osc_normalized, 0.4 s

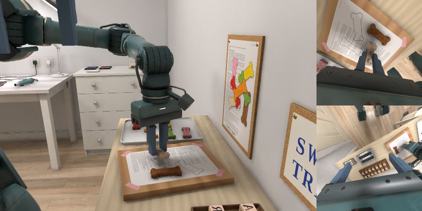R 402 -109 316, 0 0 -100, 0 100 0, 110. L 481 144 52, 0 0 -100, -72 -70 0, 19. Base. Camera 599 -361 322, -21 93 -30, 98 22 -2

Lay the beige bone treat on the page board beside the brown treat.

[0.000, 0.000, 0.000, 0.000, 0.000, 0.000, -1.00, -0.006, 0.004, -0.093, 0.010, 0.010, 0.002, 0.74, 0.000, 0.000, 0.000]
